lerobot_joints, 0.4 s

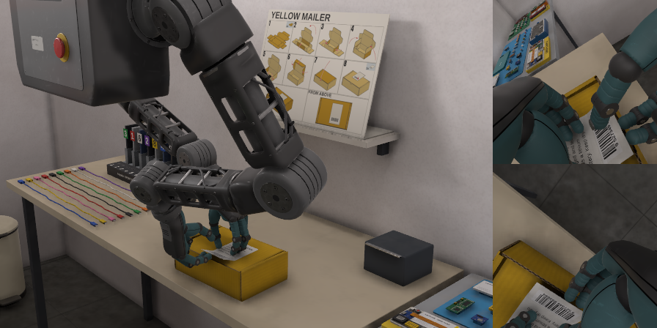R joints 25 21 -105 109 -7 -87 -79, 234 -2 859, 89 7 -45, -44 -2 -90, 25, tips 15 26 124, 23 66 125, 6 67 125, -10 40 66. L joints 47 35 -104 105 36 -30 10, 291 -4 844, 0 0 -100, -17 98 0, 36, tips 15 -21 125, 24 -72 125, 6 -71 125, -10 -40 66. Torso joints 524. Base. Camera -525 -1048 1440, 62 73 -29, 76 -65 -1
{"right_j1.pos": 25.3, "right_j2.pos": 21.2, "right_j3.pos": -104.6, "right_j4.pos": 109.3, "right_j5.pos": -6.9, "right_j6.pos": -86.7, "right_j7.pos": -79.5, "right_grip.pos": 26, "right_thumb_x.pos": 14.9, "right_thumb_y.pos": 26.0, "right_thumb_z.pos": 123.9, "right_index_x.pos": 23.5, "right_index_y.pos": 65.7, "right_index_z.pos": 124.9, "right_middle_x.pos": 6.4, "right_middle_y.pos": 67.2, "right_middle_z.pos": 125.2, "right_ring_x.pos": -10.1, "right_ring_y.pos": 40.2, "right_ring_z.pos": 66.3, "left_j1.pos": 47.1, "left_j2.pos": 35.4, "left_j3.pos": -104.3, "left_j4.pos": 105.3, "left_j5.pos": 35.6, "left_j6.pos": -30.0, "left_j7.pos": 9.6, "left_grip.pos": 37, "left_thumb_x.pos": 15.3, "left_thumb_y.pos": -21.0, "left_thumb_z.pos": 124.7, "left_index_x.pos": 23.6, "left_index_y.pos": -72.0, "left_index_z.pos": 125.1, "left_middle_x.pos": 6.3, "left_middle_y.pos": -71.4, "left_middle_z.pos": 125.0, "left_ring_x.pos": -10.0, "left_ring_y.pos": -40.2, "left_ring_z.pos": 66.0, "t1.pos": 524.3, "forward.pos": 0.0, "left.pos": 0.0, "turn_left.pos": 0.0}

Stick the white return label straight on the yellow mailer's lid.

{"right_j1.pos": 25.2, "right_j2.pos": 21.1, "right_j3.pos": -104.6, "right_j4.pos": 109.2, "right_j5.pos": -6.9, "right_j6.pos": -86.8, "right_j7.pos": -79.5, "right_grip.pos": 27, "right_thumb_x.pos": 15.1, "right_thumb_y.pos": 26.0, "right_thumb_z.pos": 123.9, "right_index_x.pos": 23.5, "right_index_y.pos": 67.0, "right_index_z.pos": 124.9, "right_middle_x.pos": 6.0, "right_middle_y.pos": 66.6, "right_middle_z.pos": 125.0, "right_ring_x.pos": -10.1, "right_ring_y.pos": 39.7, "right_ring_z.pos": 65.9, "left_j1.pos": 49.4, "left_j2.pos": 39.5, "left_j3.pos": -105.1, "left_j4.pos": 109.2, "left_j5.pos": 37.8, "left_j6.pos": -29.9, "left_j7.pos": 8.2, "left_grip.pos": 38, "left_thumb_x.pos": 15.4, "left_thumb_y.pos": -21.1, "left_thumb_z.pos": 124.7, "left_index_x.pos": 23.7, "left_index_y.pos": -72.3, "left_index_z.pos": 125.0, "left_middle_x.pos": 6.3, "left_middle_y.pos": -73.0, "left_middle_z.pos": 125.6, "left_ring_x.pos": -10.0, "left_ring_y.pos": -40.6, "left_ring_z.pos": 66.0, "t1.pos": 524.1, "forward.pos": 0.0, "left.pos": -0.1, "turn_left.pos": 0.0}
